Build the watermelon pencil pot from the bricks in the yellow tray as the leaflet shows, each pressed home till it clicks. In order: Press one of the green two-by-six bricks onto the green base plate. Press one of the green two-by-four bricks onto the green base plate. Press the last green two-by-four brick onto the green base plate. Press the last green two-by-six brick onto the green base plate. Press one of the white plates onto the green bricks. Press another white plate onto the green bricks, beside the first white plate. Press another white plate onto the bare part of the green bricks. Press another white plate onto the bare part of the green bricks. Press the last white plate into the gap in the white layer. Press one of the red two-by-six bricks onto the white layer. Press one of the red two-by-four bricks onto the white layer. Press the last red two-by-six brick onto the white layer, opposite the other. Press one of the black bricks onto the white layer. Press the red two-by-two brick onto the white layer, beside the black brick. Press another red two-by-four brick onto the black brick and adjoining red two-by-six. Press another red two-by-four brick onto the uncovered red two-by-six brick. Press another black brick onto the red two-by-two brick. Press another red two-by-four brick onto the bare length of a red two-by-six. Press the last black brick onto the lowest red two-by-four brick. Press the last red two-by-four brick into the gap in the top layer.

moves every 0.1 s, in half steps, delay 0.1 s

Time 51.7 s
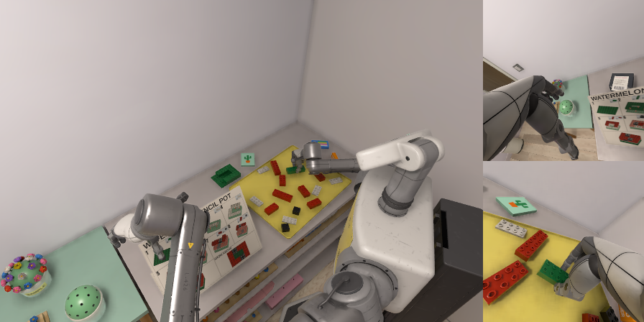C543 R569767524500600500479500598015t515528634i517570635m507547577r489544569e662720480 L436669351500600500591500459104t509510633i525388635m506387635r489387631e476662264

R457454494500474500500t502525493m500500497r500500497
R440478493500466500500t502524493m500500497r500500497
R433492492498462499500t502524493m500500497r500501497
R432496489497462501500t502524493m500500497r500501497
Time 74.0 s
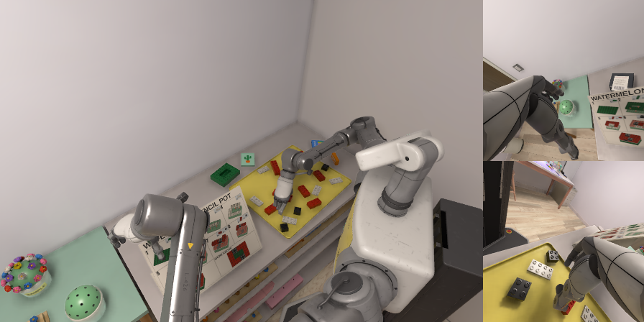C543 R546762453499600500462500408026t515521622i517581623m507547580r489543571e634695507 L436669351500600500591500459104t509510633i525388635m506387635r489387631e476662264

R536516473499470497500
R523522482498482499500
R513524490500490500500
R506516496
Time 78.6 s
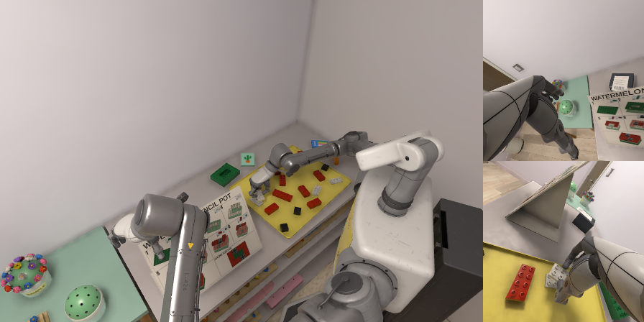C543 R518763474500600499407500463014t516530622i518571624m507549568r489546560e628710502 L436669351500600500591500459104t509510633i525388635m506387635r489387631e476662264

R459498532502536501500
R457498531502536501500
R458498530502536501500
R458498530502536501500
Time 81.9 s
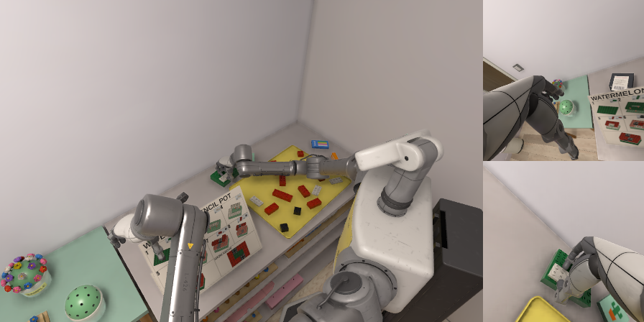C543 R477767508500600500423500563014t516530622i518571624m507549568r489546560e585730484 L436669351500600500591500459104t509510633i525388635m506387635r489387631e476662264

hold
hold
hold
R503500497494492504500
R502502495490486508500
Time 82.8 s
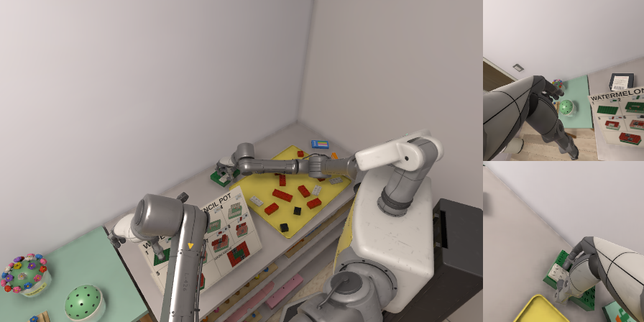C543 R477768507496600495418500558014t516530622i518571624m507549568r489546560e588730485 L436669351500600500591500459104t509510633i525388635m506387635r489387631e476662264

R503504499
hold
Rt503511497i501490497
hold
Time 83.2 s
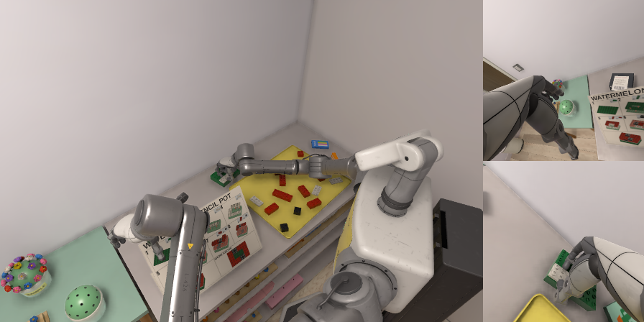C543 R477769507496600495418500557014t516530622i518571624m507549568r489546560e588730485 L436669351500600500591500459104t509510633i525388635m506387635r489387631e476662264

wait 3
R503504499
Rt503508498i501492497
Rt501503499i500497499
R502502501t500499500i500501500
R502500501
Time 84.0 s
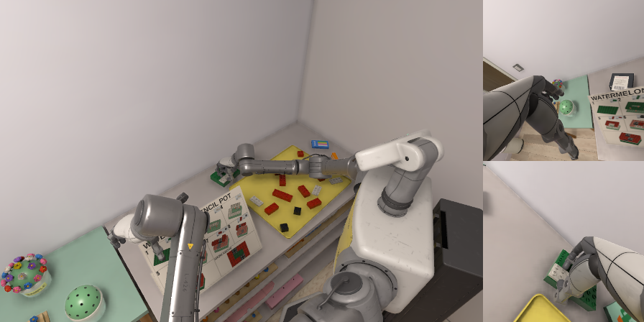C543 R477769507496600495418500557014t516530622i518571624m507549568r489546560e588730485 L436669351500600500591500459104t509510633i525388635m506387635r489387631e476662264

R503496499t500499500i500502500
Rt500498500
Rt499496500i499504500m500499502r500499502
R502492501t499495500i499505500m500499506r500499506
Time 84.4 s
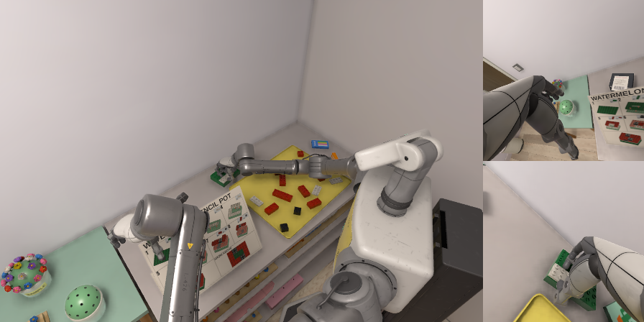C543 R477769507496600495418500558016t516528622i518573624m507549568r489546560e588730485 L436669351500600500591500459104t509510633i525388635m506387635r489387631e476662264

R500488500t500502500i500498500m500499512r500497511
R501486498t501505500i501495500r500498509
R503486499501500498500
R504490506506500496500t501505500i501495500
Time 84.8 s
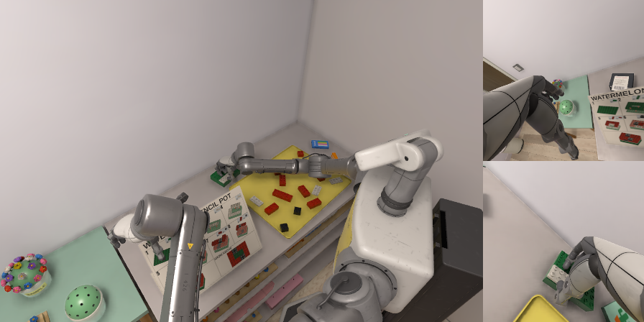C543 R477767507496600495418500558014t516529622i518572624m507547580r489543571e588730486 L436669351500600500591500459104t509510633i525388635m506387635r489387631e476662264

R505494513510500493500t501505500i500495500
R504496511509500495500t501505500i500495500
Rt501505500i500495500
Rt501505500i501495500
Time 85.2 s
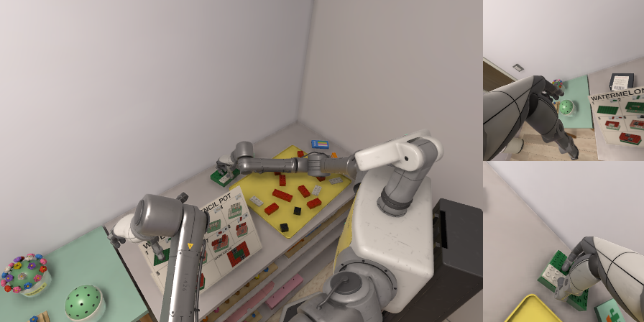C543 R478766509500600500418500558006t517535622i518566624m507547580r489543571e587728486 L436669351500600500591500459104t509510633i525388635m506387635r489387631e476662264

Rt501505500i501495500
R503504499t501505500i501495500
R503508499t501505500i500495500
R503514499t501505500i500495500
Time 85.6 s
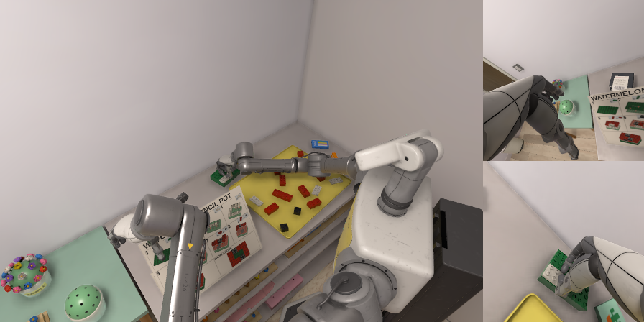C543 R478767509500600500418500558000t518541622i519560624m507547580r489543571e587729486 L436669351500600500591500459104t509510633i525388635m506387635r489387631e476662264

R501520498t500501500i500499499
R501522498t500503499i500497499m500500499r500500499
R503528497498500499500t500507498i501494498m500500497r500500497
R502530496t501509497i502491497m500500496
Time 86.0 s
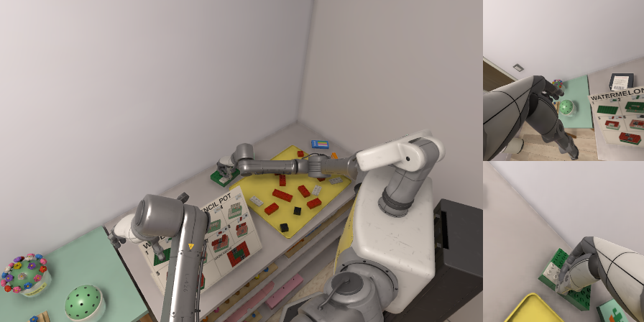C543 R478769509499600501418499558000t519544621i520557622m507547580r489543571e587729486 L436669351500600500591500459104t509510633i525388635m506387635r489387631e476662264

R503532497t500508497i501492497r500500497
R503532497t500504500i500496500m500500497r500500497
R503534497t500504500i500496500m500500497r500500497
Rt500505500m500500497r500501497
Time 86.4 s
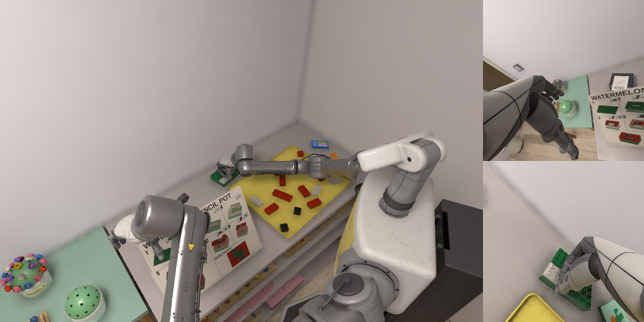C543 R478769509499600501418499558000t519545620i520555621m507547575r489543566e586730485 L436669350500600500591500459104t509510633i525388635m506387635r489387631e476662264

Rt500506499i501495499m500500497
Rt500507499i501494499m500500497r500501498
Rt500507499m500500497r500501498
Rt500508499i501493498m500501497r500501498
Rt500509499r500501498
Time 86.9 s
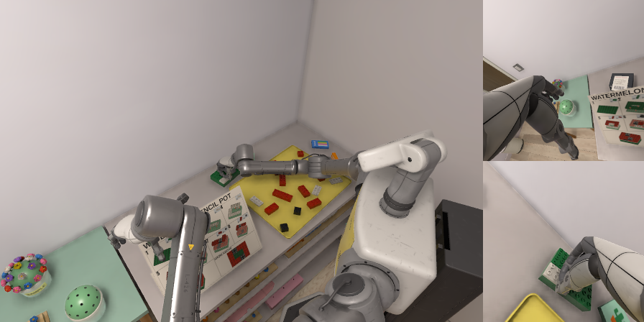C543 R478770509499600501418499558000t519545620i520555621m507548570r489545563e586730485 L436669350500600500591500459104t509510633i525388635m506387635r489387631e476662265

R504530495t500508498
R504516495t500505500i500497500m500499502r500500501
R504502495t499499502i499503502m499499507r500499506
R503492497t498491502i498510502m499497507r500498509
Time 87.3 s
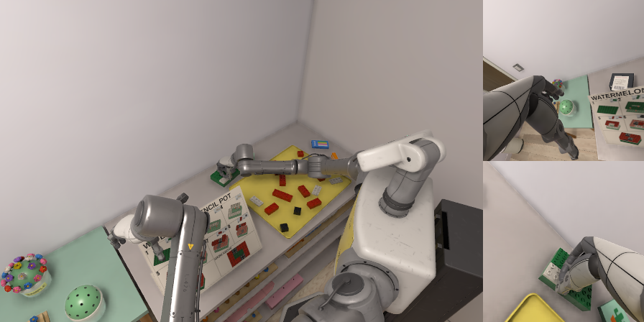C543 R478769509500600500418500558000t519545620i520556621m507548570r489545562e586730485 L436669351500600500591500459104t509510633i525388635m506387635r489387631e476662265

R503486497t498488502i498514502m500500508r500498507e499490508
R502480496t498484501i498517501r500499504
R503474499t498487500i498513500m500500502
R503466499t498488500i499510500m500500501
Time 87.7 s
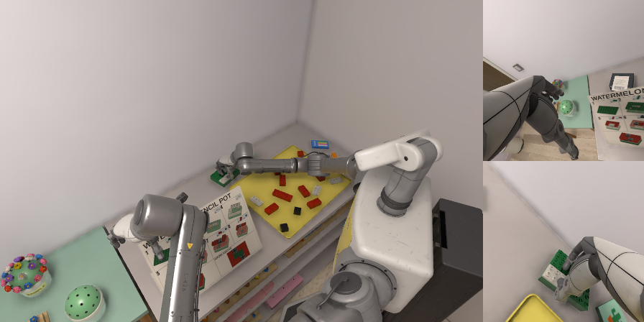C543 R478766509500600500418500558013t516530622i518572623m507547579r489543571e587728487 L436669351500600500591500459104t509510633i525388635m506387635r489387631e476662264

R503460499i499506500
R502464501
R502474501
R501486498
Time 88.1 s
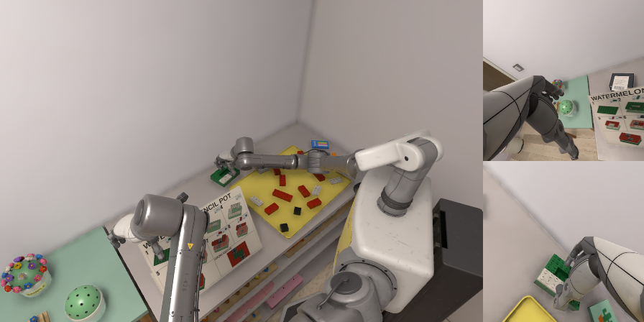C543 R478759509500600500418500558026t515521622i517580623m507547580r489543571e586726489 L436669351500600500591500459104t509510633i525388635m506387635r489387631e476662264

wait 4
R502500501
hold
hold
hold
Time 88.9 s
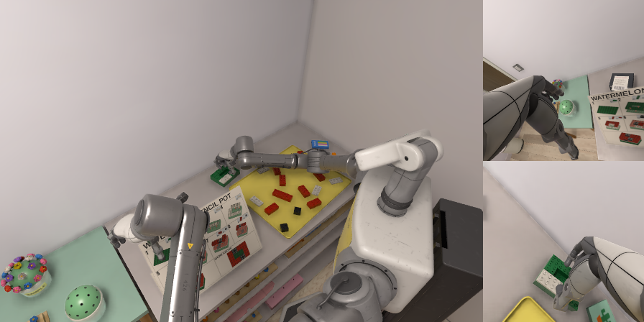C543 R478759509500600500418500558026t515521622i517580623m507547580r489543571e586726489 L436669351500600500591500459104t509510633i525388635m506387635r489387631e476662264

B500502497
B502506486
B504513470
B506520456
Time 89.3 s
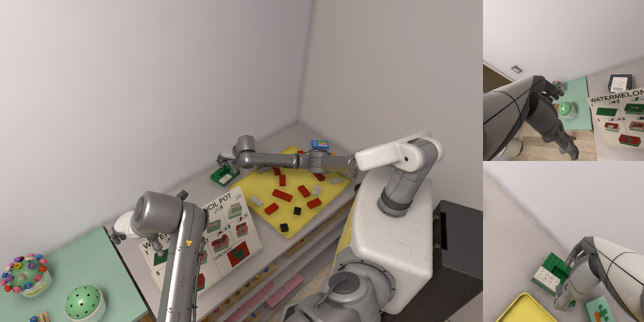C543 R481758511500600500420500560026t515521622i517580623m507547580r489543571e587726488 L435668355500600500590500456104t509510633i525388635m506387635r489387631e474662266

B507525445
B509528437
B510530431
B510531430
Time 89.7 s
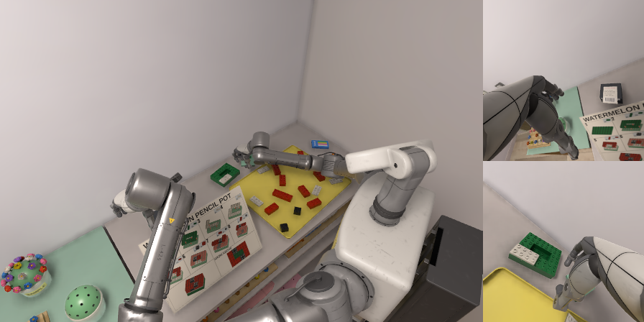C543 R502758522500600500432500573026t515521622i517580623m507547580r489543571e601726481 L429669375500600500581500441104t509510633i525388635m506387635r489387631e454662280

B509530433
B508527439
B507522448
B505517461
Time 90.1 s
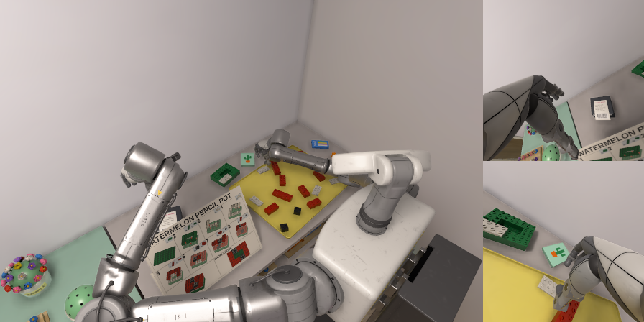C543 R527758529500600500447500585026t515521622i517580623m507547580r489543571e618726470 L426669400500600500567500426104t509510633i525388635m506387635r489387631e432662302

B503510476
hold
hold
B500500500
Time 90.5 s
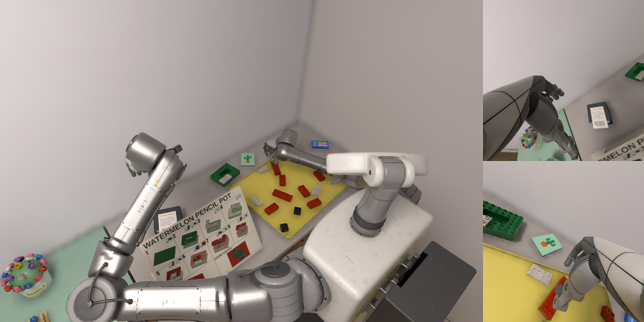C543 R535759530500600500453500588026t515521622i517580623m507547580r489543571e624726464 L427669408500600500563500422104t509510633i525388635m506387635r489387631e425662313

E510499
E533499
E560499
E573499
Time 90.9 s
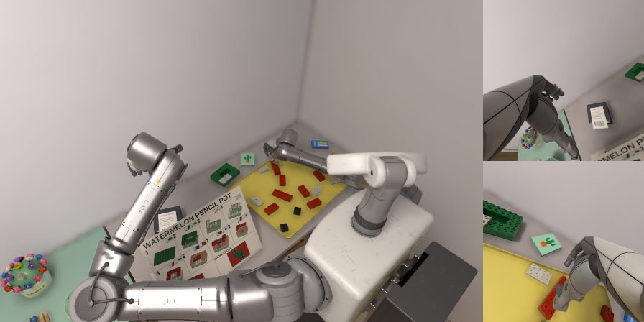C543 R536759531500600500453500588026t515521622i517580623m507547580r489543571e624726464 L427669408500600500563500422104t509510633i525388635m506387635r489387631e425662313

E563499
hold
hold
hold
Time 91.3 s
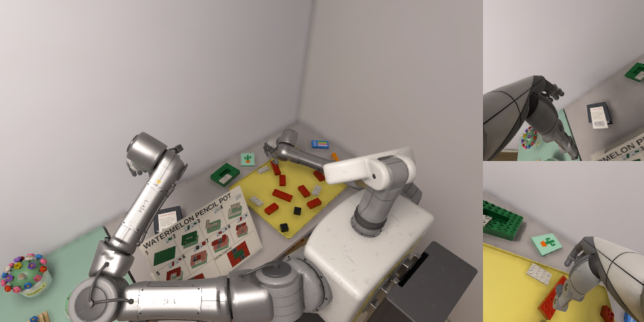C543 R536759531500600500453500588026t515521622i517580623m507547580r489543571e623726464 L427669408500600500563500422104t509510633i525388635m506387635r489387631e425662313

hold
hold
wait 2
R506486495500498500500
R514476489500496500500
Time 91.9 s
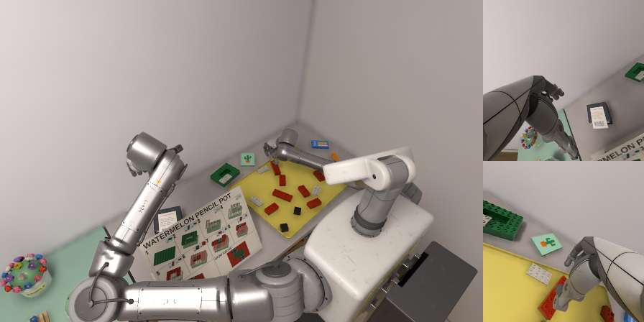C543 R536758530500600500453500588026t515521622i517580623m507547580r489543571e623726464 L427669408500600500563500422104t509510633i525388635m506387635r489387631e425662313

R540478472500490500500
R563488456500482500500
R579500444499478502500
R588510436499476502500
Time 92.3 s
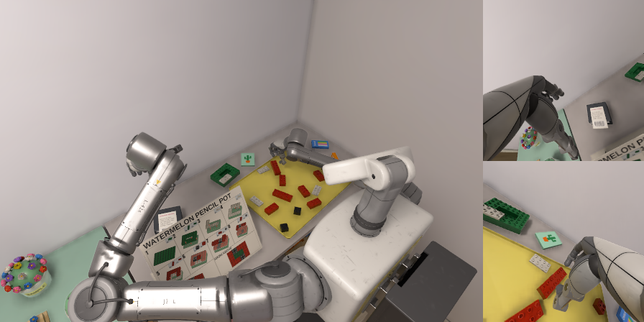C543 R545755524500600500444500583026t515521622i517580623m507547580r489543571e634725463 L427669408500600500563500422104t509510633i525388635m506387635r489387631e425662313

R592514436498474499500
R590514437498474499500
R588514436498474499500
R590516435498474499500
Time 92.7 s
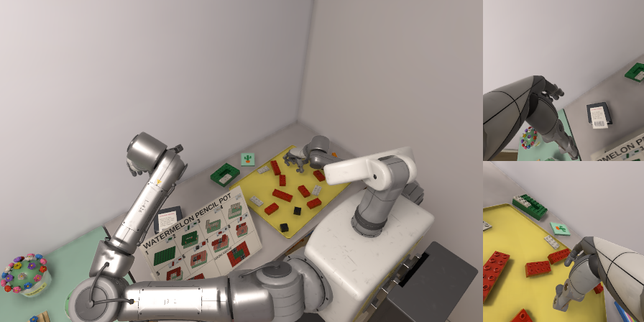C543 R565758510500600501429499571026t515521622i517580623m507547580r489543571e658723453 L427669408500600500563500422104t509510633i525388635m506387635r489387631e425662313

R590516435498474499500
R588516436498474499500
R580522442498476499500
R569530452498480499500
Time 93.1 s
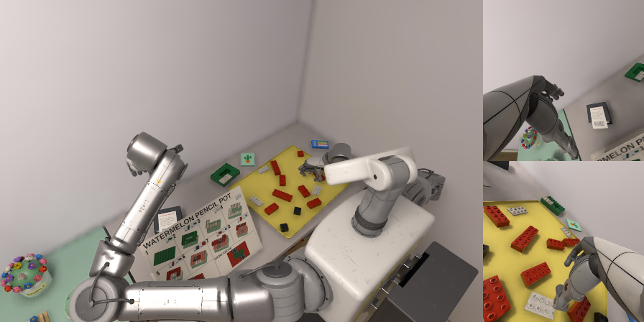C543 R584762496500600501417500556026t515521622i517580623m507547580r489543571e680713441 L428669408500600500563500422104t509510633i525388635m506387635r489387631e425662313

R543532469498488499500
R519528485500494500500
R506514495
R502504499
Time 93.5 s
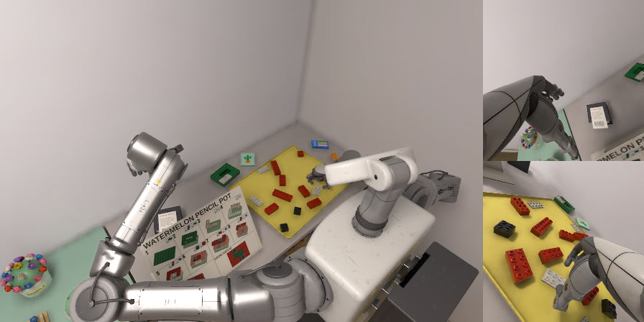C543 R592768491500600500413500549026t515521622i517580623m507547580r489543571e689708434 L427669408500600500563500422104t509510633i525388635m506387635r489387631e425662313

hold
hold
hold
hold
R499506498
